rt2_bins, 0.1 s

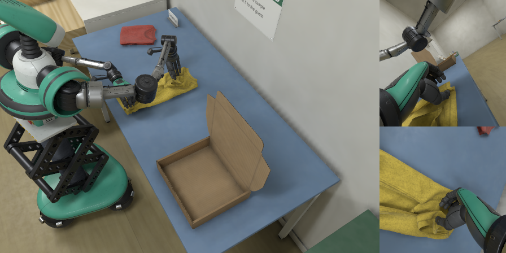R 605 -241 42, -17 -54 -83, 46 70 -55, 29, tips 15 25 124, 21 69 125, 4 69 125, -12 69 121, -28 71 109. L 304 -207 39, -22 -65 -73, 17 71 -69, 30, tips 15 -24 124, 21 -70 125, 4 -69 126, -13 -70 122, -27 -72 109. Base. Camera -246 -1097 1194, 46 40 -80, 67 -74 1

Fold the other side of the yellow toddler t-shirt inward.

0 128 128 129 130 127 128 173 128 127 128 128 129 128 128 129 128 128 129 128 128 129 128 128 128 129 130 127 128 173 128 129 128 128 127 128 128 127 128 128 127 128 128 127 128 128 128 128
